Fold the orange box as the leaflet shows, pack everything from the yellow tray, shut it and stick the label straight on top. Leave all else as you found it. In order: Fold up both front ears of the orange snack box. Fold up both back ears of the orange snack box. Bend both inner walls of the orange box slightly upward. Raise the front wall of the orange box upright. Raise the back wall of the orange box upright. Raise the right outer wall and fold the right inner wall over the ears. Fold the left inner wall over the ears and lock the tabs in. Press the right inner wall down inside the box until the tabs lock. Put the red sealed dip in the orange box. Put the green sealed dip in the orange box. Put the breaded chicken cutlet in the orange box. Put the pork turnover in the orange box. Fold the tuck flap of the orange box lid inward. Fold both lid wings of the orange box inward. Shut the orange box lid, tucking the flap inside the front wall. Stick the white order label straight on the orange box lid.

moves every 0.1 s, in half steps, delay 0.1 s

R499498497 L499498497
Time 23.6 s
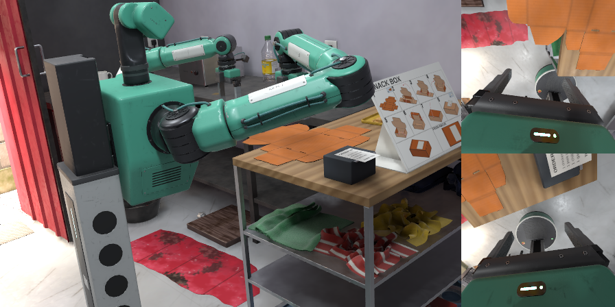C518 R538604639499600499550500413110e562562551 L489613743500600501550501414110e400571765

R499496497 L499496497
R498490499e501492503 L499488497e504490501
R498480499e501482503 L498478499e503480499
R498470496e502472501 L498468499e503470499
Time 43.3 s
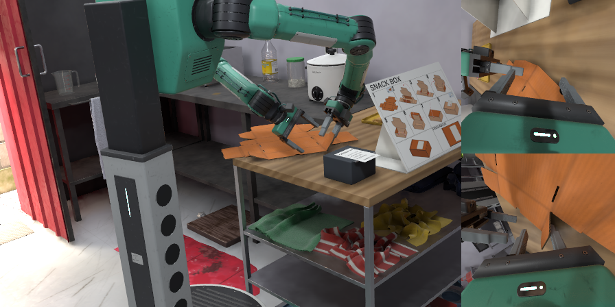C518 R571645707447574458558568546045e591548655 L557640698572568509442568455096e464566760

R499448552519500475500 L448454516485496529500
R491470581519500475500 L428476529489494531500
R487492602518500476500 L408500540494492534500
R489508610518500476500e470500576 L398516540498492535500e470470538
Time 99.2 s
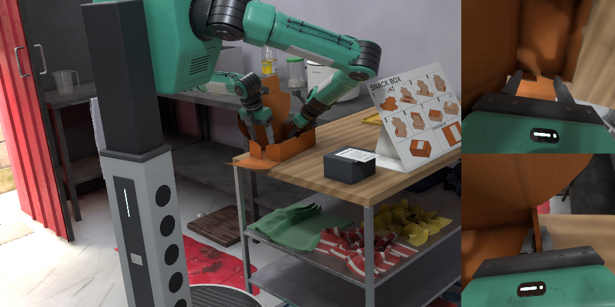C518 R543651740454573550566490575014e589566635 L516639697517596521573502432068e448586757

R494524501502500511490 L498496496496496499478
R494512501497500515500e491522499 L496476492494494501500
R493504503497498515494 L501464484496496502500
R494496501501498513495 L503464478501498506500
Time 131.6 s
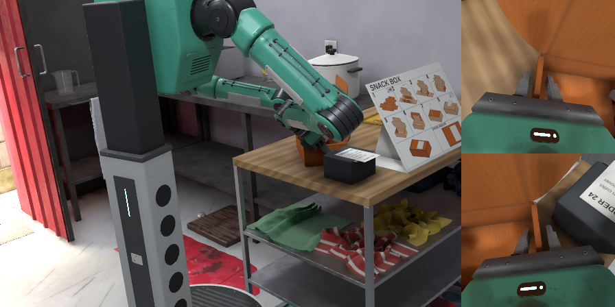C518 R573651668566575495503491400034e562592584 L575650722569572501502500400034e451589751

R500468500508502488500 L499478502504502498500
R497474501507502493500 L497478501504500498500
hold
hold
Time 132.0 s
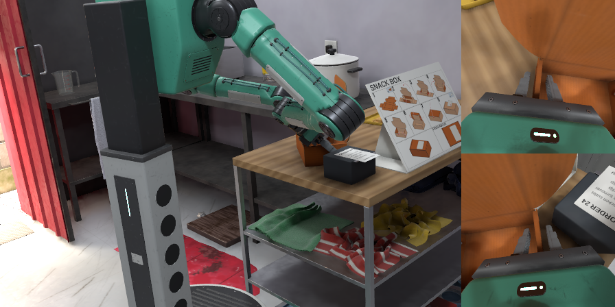C518 R574646669570571498501496400034e562591582 L575646723570572502501502400034e451588753

R498500499
hold
hold
hold
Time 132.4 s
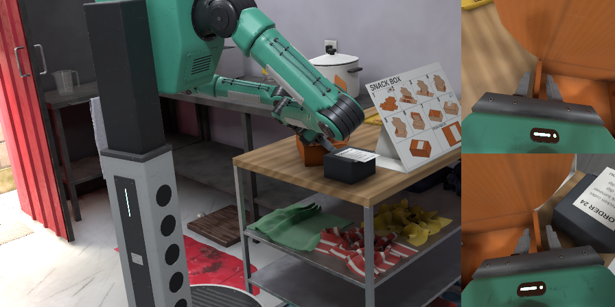C518 R574645668571571498501496400034e562591582 L575646722570571502501502400034e451588752

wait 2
R493482500503500514500e516482494 L490480501500500507500
R490464501505498528500 L481458504498500513500
R490454501507498533500 L476442510497498519500
R489454502507498533500 L477438520495498526500
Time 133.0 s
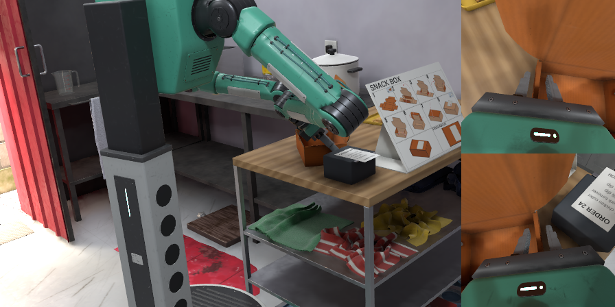C518 R573642668563577500502498400034e565587581 L573642723566575502501502400034e451585755

R489452502505494532500 L490446547497504527500
R490450501502490530500 L503460574499510526500
R490450501498482525500 L511472587500512524500e531436518
R490450501493476522500 L514476587502512523500
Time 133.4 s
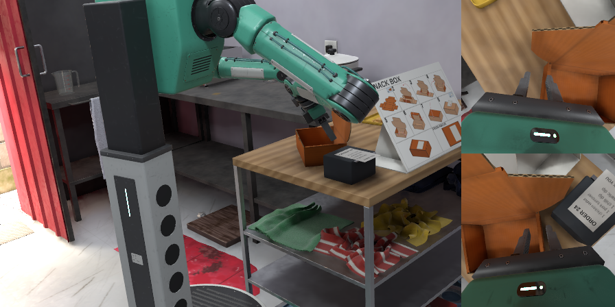C518 R571631669543590505506502400034e571578577 L571631733551586499499499400034e455574762

R491450499491474520500 L514478577502512518500
R492448497492474519500 L510482564502510516500
R491448496492472519500 L507486550501506513500
R489448498491472520500 L504488537502504508500
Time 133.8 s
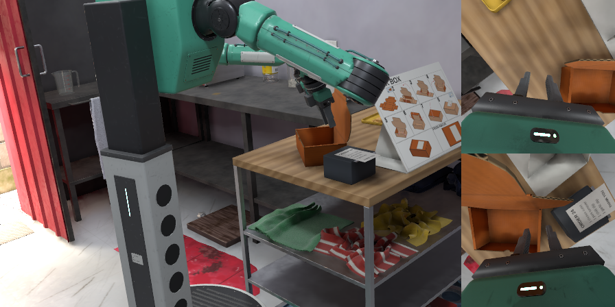C518 R569621669527596506525499403034e577567575 L574627750537593495490499401034e462564763

R489452498492476519500 L500492522502502504500
R492458497494480516500
R494476498496488509500
R496492499 L497498498500500500500
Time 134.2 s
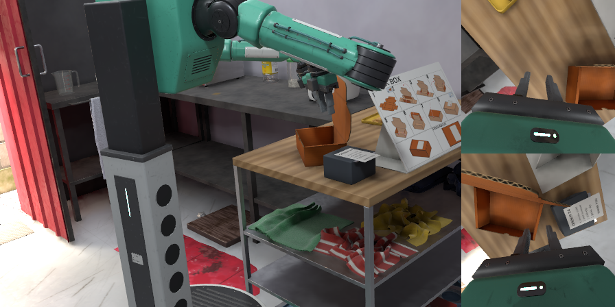C518 R568611668513599504543498410034e580559575 L575625755533594495488499401034e464562762

hold
R498498499500500500500
hold
hold
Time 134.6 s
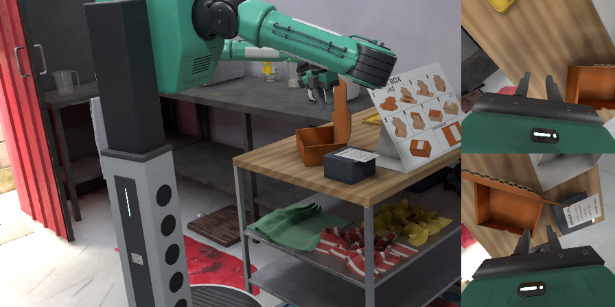C518 R568610668511599504544498410034e581559575 L575625755533594495488499401034e464562761

hold
L497498501
L496498502 B500500499
L496498502
L496498502 B500501498
L495498504500498500500 B500501497
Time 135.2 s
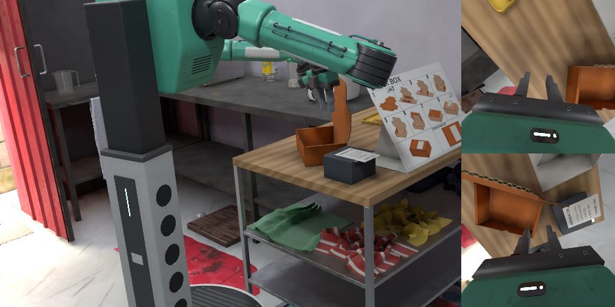C518 R568610668511599504544498410034e581559575 L575625755533594495488499401034e464562761

L494498506 B500502496
L493498507 B499502496
L494498506500498500500 B499502496
L493496507 B499502495
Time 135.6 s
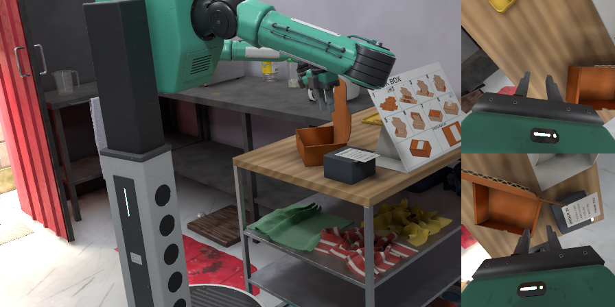C518 R568610667511599503543498410034e579559574 L575625755533594495488499401034e465562762

L493496507500498500500 B500502494
L492498512 B500502494
L492500512500496500500 B499503493
L491498511 B499503492
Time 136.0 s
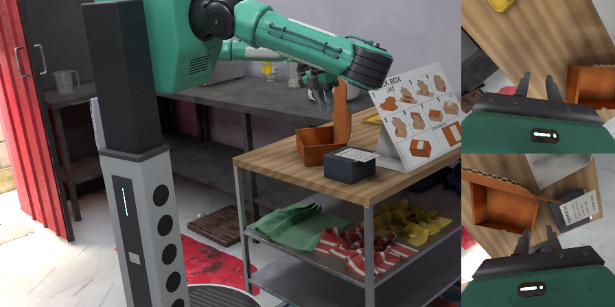C518 R567610665511599503542498409034e577559572 L575625755533594495487499401034e465562763

L488496511501496498500 B499503492
L490496515 B499503492
L491500513500496500500 B499504491
L491498513 B500504490
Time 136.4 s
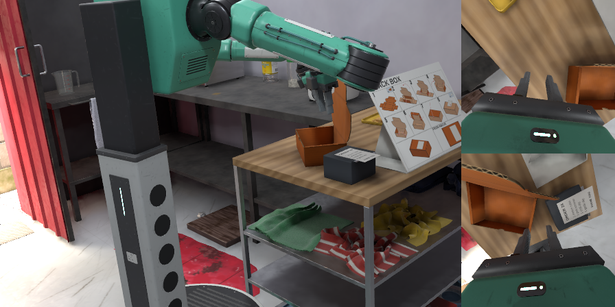C518 R566610662511599503540498408034e574559569 L575625755533594495488499401034e464562764

L489498517500496500500 B499504490
L488498518500496500500 B499504490
L489498517500496500500 B499504489
L489496517500496500500 B499505488
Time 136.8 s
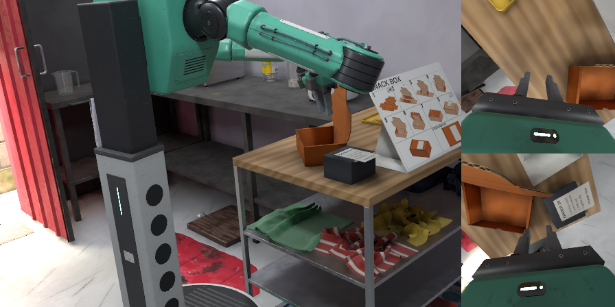C518 R565610659511599503537498407034e570559566 L575626755533594495488499401034e465562766

L488498518500494500500 B499505487
L486498522500494500500e492494512 B499505487
L486498522500494500500 B499505487
L488496521498494499500 B499506486
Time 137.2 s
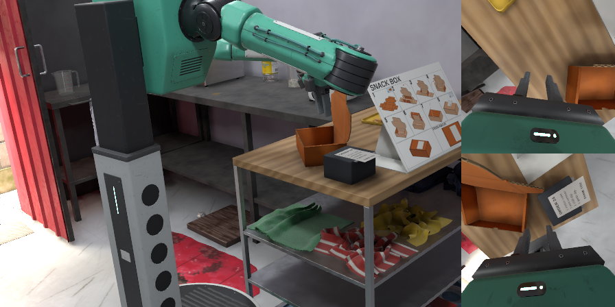C518 R563610655511599502533498406034e565559562 L575626755532594495488499401034e465562768

L487498523500494500500 B499506485
L483498525500494500500 B498506485
L484498523500494500500 B498506485
L483498525500494500500 B498506484
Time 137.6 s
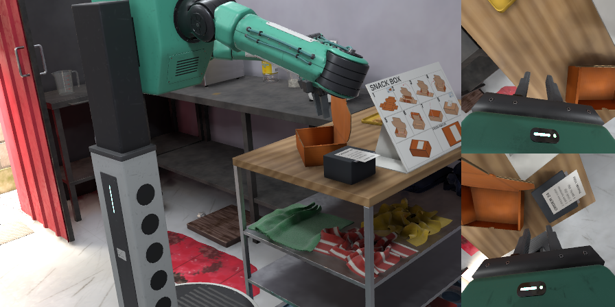C518 R561610651511599502529498404034e559559557 L575625755533594495488499401034e466562771

L485498526500494500500 B499506484
L485498526500494500500 B499507483
L484498528500494500500 B499507483
L483498529501492498500 B498507482
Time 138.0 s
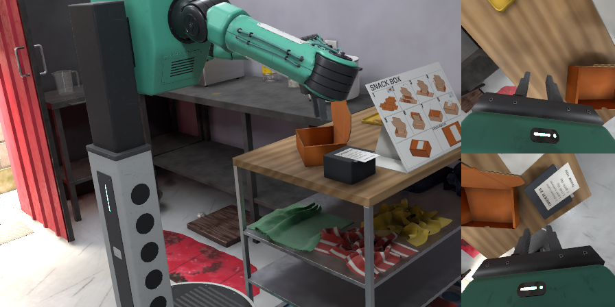C518 R559610646511599501524498403034e552559553 L575625755532594495488499401034e466562774

L484496528501492498500 B498507482
L484498528500494500500 B498507481
L483498529500494500500 B498507481
L482500531500492500500e486494517 B498508481
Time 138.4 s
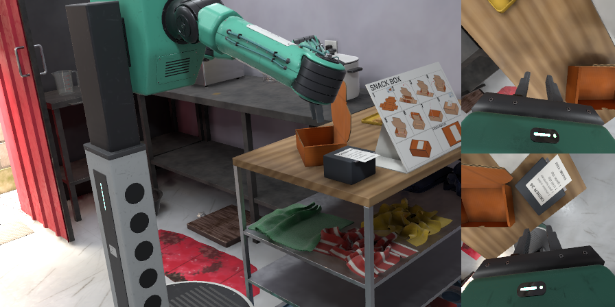C518 R556610640511599501519498402034e544559548 L575625754533594495488499401034e467562777

L482498531500492500500 B499508481
L480496533500492500500 B499508480
L482498534500492500500 B498508479
L480498533498492499500 B498508479
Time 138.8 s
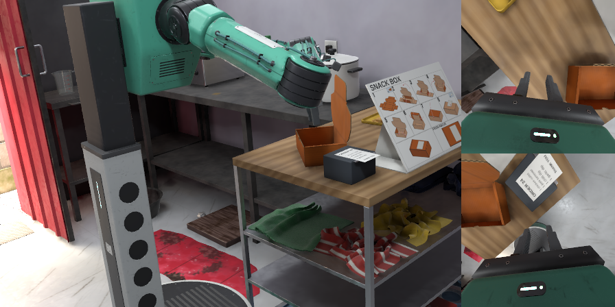C518 R552610635511599500513498401034e535559543 L575625755533594495488499401034e468561781

L479498534500492500500 B498508479
L479498534500490500500 B498509479
L482498534500490500500 B498509478
L481498535500492500500 B498509478
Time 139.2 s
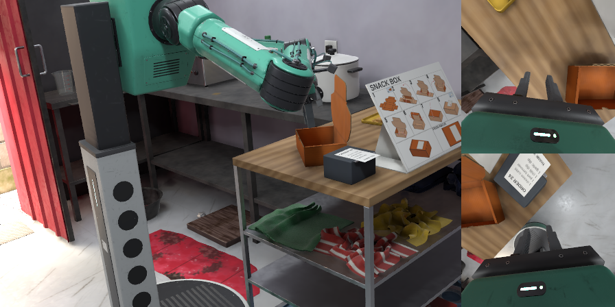C518 R548610629511599499507498400034e524558538 L575625754533594495488499401034e469562785

L480500537500492500500 B498509478
L478498536500492500500 B498509477
L480498537500490500500 B498509476
L481498535500490500500e485494519 B498509477
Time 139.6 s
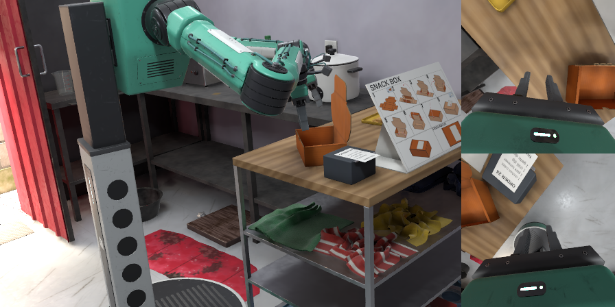C518 R543610623511599498500498400034e513558535 L575625754533594495487499401034e470562789

L480498537500490500500 B498509477
L479498539500490500500 B498509476
L477500538500492500500 B498510476
L479498539500492500500 B498510476
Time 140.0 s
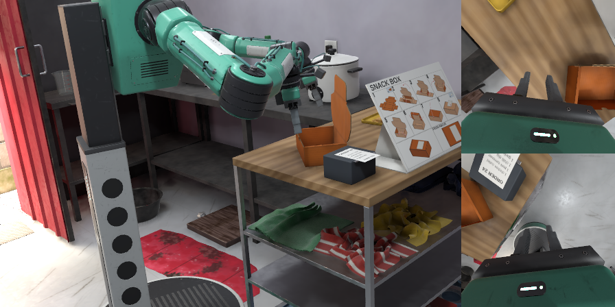C518 R537610618511599498493498400034e501558531 L575625754533594495488499401034e472561793

L478496540500490500500 B498510476
L478498540500490500500 B498510476
L479498539500490500500 B498510475
L479498539500490500500 B497509475
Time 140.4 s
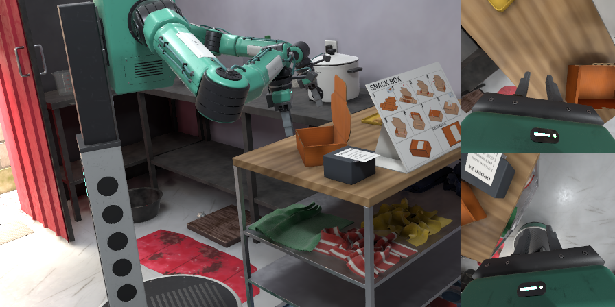C518 R531610613511599497485498401034e489558529 L575625754533594495488499401034e474561798

L478498540500490500500 B497509475
L478500540500490500500e479494524 B498510475
Re504496501 L478500540500490500500e480492523 B498511475
L479500542499490502500 B498510475
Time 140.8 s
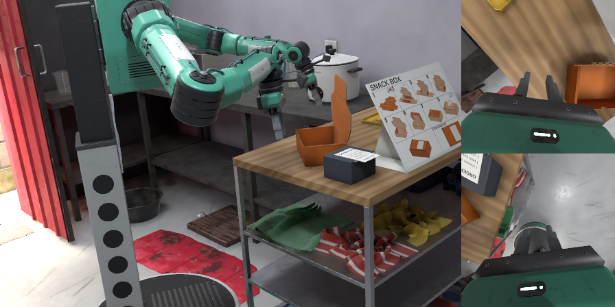C518 R524610607511599496478498403034e475558527 L575625754533594495488500401034e477561802

L478498543497490501500 B498510475
L478498540500490500500 B498510474
L478498540500490500500 B498510474
L478498540500490500500 B498510474
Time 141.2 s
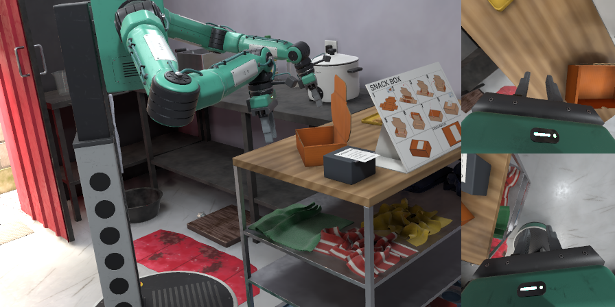C518 R517610603510599495470498405034e463557526 L575625754533594495488499401034e479560807

L478498540500490500500 B498510475
L479498542500490500500 B497510475
L479498542500490500500 B497510474
L478498540500490500500 B498510474
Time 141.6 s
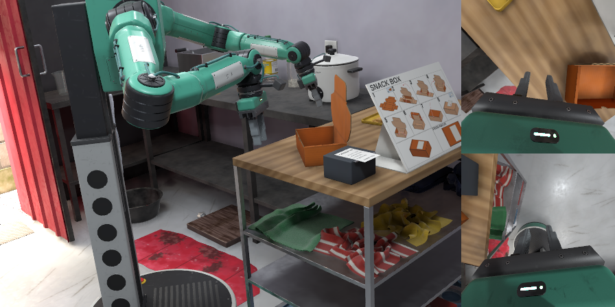C518 R509610599510599494463498407034e449557527 L575625754533594495488499401034e482560811

L477498542500490500500e478492526 B498510475
L479500542500490500500e481490525 B498510475
L479500542500490500500 B498510474
L479498539500490500500 B498510474
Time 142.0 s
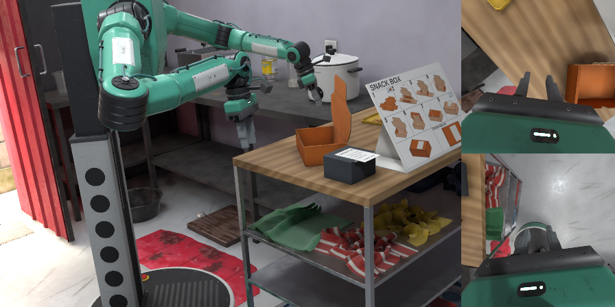C518 R501610595509599494456498410034e436558528 L575625754533594495487499401034e486558815

L479498539500490500500 B498510475
L478498540500490500500 B498510475
L479498542500490500500 B498510475
L479498539500490500500 B497510475
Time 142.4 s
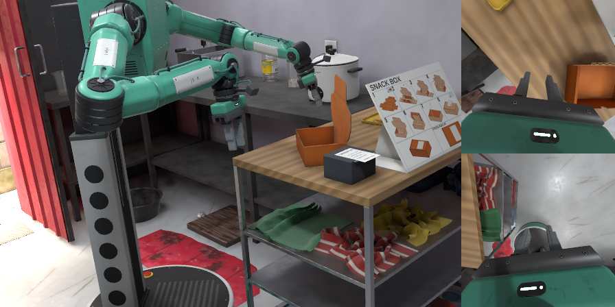C518 R493610592509599493449498414034e423558530 L575625754533594495487499401034e490557818

L480498540500490500500 B497510476
L478498540500490500500 B498510476
L479500539500490500500 B498510476
L482500538500490500500 B498510475
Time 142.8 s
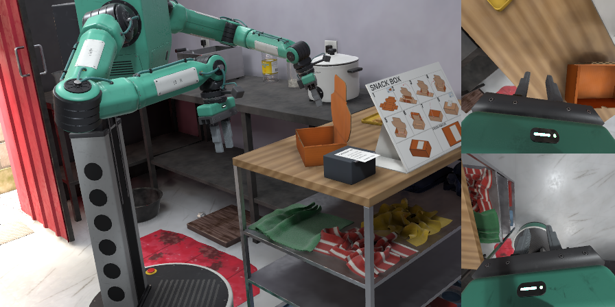C518 R485610590508599492443498418034e410558534 L575625754533594495487499401034e493556822

L482498538500490500500 B498509475
L479498539500492500500 B498509476
L480498537500492500500 B498509477
L480498537500490500500e481488521 B498510477
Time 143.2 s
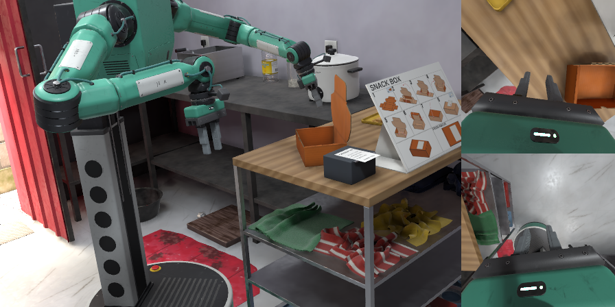C518 R477610589508599492437498423034e398558538 L575625753533594495487499401034e497554825

L480500537500490500500e484484520 B498510477
L482500538500492500500 B498509477
L483498537500492500500 B498508477
L481498535500490500500 B498509478
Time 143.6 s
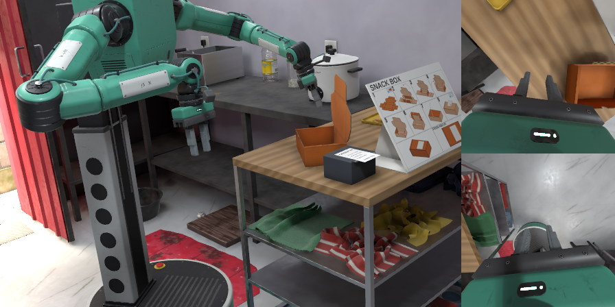C518 R469610588507599491431498427034e387558543 L576625754533594494487499401034e502551828

L480498533500490500500 B498509478
L481498535500492500500 B498509478
L481498535500492500500 B498508479
L482498534500492500500 B498508480
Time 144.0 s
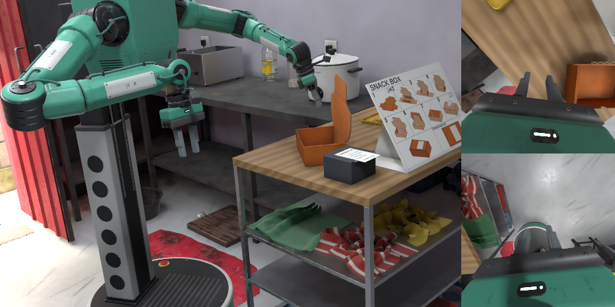C518 R462610588506599491427498432034e376558548 L575625753533594495487499401034e506549830

L483498532500492500500 B498508479
L483498532500492500500 B498508479
L483498532500492500500 B499508480
L483498532500492500500 B499508481
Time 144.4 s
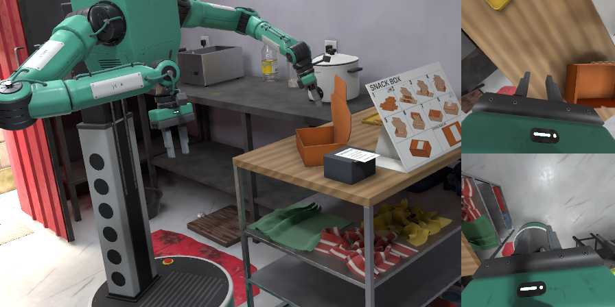C518 R455610588506599490422498437034e367558554 L575625753533594494487499401034e510546832

L484500530502492501500 B498508481
L485500529502492501500 B498507481
L484498530500492500500 B498507482
L484496528500494500500 B498507482
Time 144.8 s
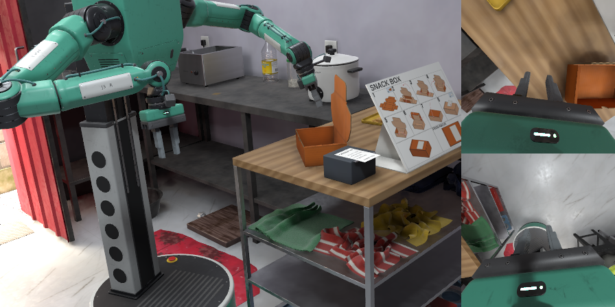C518 R448610588505599490419498441034e359558560 L576625753533594495487499401034e514544832

L484498528500494500500 B498507482
L485500529500494500500 B499507483
L487500527500494500500 B499507484
L486498524500494500500 B499506484
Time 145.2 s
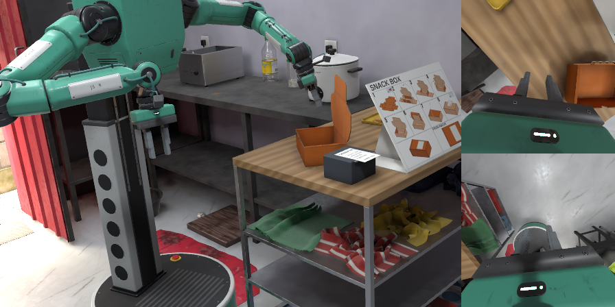C518 R442610589505599490416498446034e352558565 L575625753533594495487499401034e518541833

L486498524500494500500 B498506484
L488496525500492500500 B498506485
L486498524500494500500 B499506485
L487498523500494500500 B499506486
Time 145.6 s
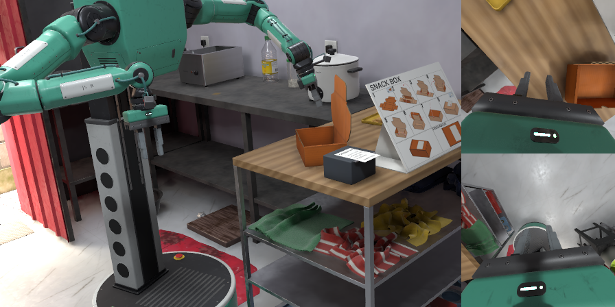C518 R437610590504599489413498450034e345558571 L576625753533594495487499401034e521538834

L488500521500494500500 B499505487
L490498522500494500500 B499505487
L488498521 B499505487
L488498518500496500500 B499505488
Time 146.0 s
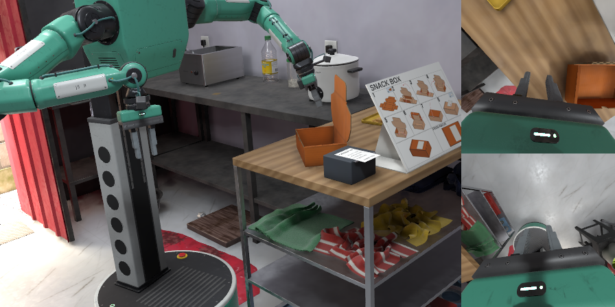C518 R433610591504599489411498454034e340558575 L576625753533594495487499401034e525535834

L489498519500496500500 B499504489
L491498520500496500500 B499504489
L491498518500496500500 B499504489
L490498515500496500500 B499504490
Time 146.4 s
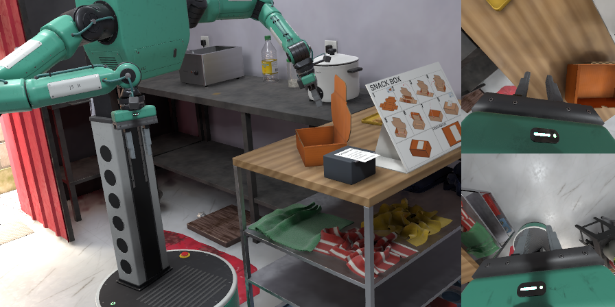C518 R429610592503599489410498457034e336558580 L576625753533594495486499401034e527533834

L493498514500496500500 B499504491
L492498516500496500500 B499504491
L493500514500496500500 B499504491
L492500512 B499503492
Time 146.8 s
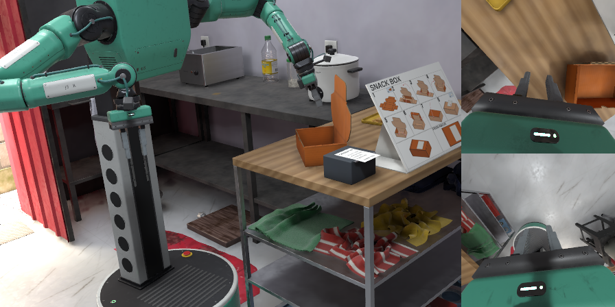C518 R426610593503599489409498459034e333558584 L576625753533594495486499401034e530531834

L492498512500498500500 B499502493
L492498512500496500500 B500502494
L493498510 B500503494
L494498508 B499502495
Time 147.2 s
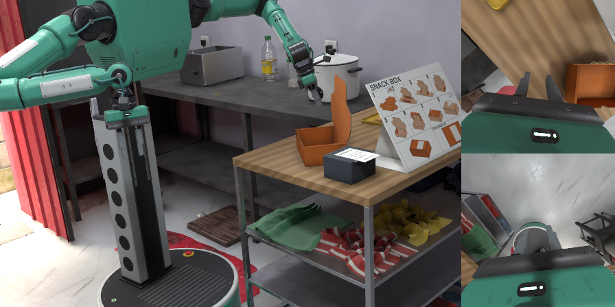C518 R423609594503599489408498461034e330558586 L576625753533594495487499401034e531529833

L494498508500498500500 B499502495
L494498508 B500502496
L496498507500498500500 B500502496
B500501497
